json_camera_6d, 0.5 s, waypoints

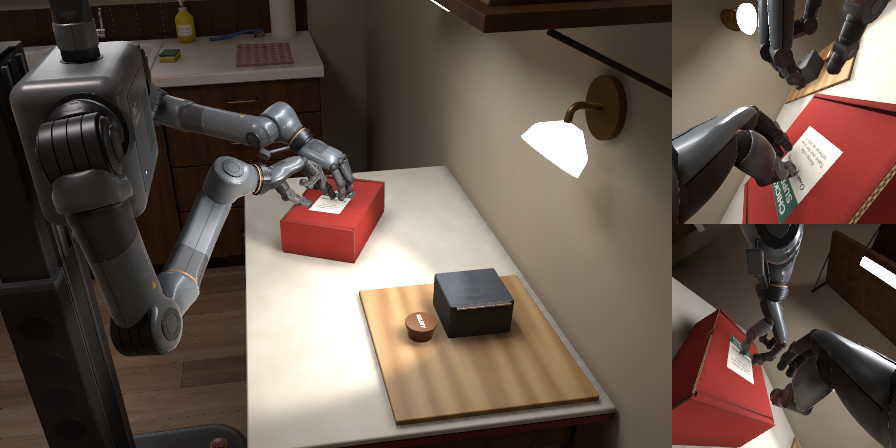R -53 -67 1368, 64 56 53, 46 -83 32, 28, tips 16 25 123, 26 69 124, 6 69 124, -13 41 67. L 3 -73 1482, 34 82 45, -78 -2 62, 15, tips 15 -29 124, 25 -61 125, 6 -61 125, -13 -40 67. Base. Camera 770, -3 -87 -49
{"right": {"position": [-0.053, -0.067, 1.368], "rotation": [-0.621, -0.041, 0.782, 0.456, -0.831, 0.319], "gripper": 0.028, "thumb": [0.016, 0.025, 0.123], "index": [0.026, 0.069, 0.124], "middle": [0.006, 0.069, 0.124], "ring": [-0.013, 0.041, 0.067]}, "left": {"position": [0.003, -0.073, 1.482], "rotation": [-0.518, 0.567, -0.641, -0.784, -0.016, 0.620], "gripper": 0.015, "thumb": [0.015, -0.029, 0.124], "index": [0.025, -0.061, 0.125], "middle": [0.006, -0.061, 0.125], "ring": [-0.013, -0.040, 0.067]}, "base": [0.000, 0.000, 0.000]}

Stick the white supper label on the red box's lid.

{"right": {"position": [-0.070, -0.069, 1.340], "rotation": [-0.552, -0.179, 0.815, 0.658, -0.693, 0.294], "gripper": 0.045, "thumb": [0.016, 0.014, 0.123], "index": [0.027, 0.080, 0.124], "middle": [0.006, 0.080, 0.124], "ring": [-0.013, 0.041, 0.067]}, "left": {"position": [-0.005, -0.063, 1.462], "rotation": [-0.520, 0.561, -0.644, -0.786, -0.017, 0.618], "gripper": 0.011, "thumb": [0.017, -0.033, 0.123], "index": [0.025, -0.061, 0.124], "middle": [0.006, -0.062, 0.124], "ring": [-0.013, -0.040, 0.067]}, "base": [0.000, 0.000, 0.000]}
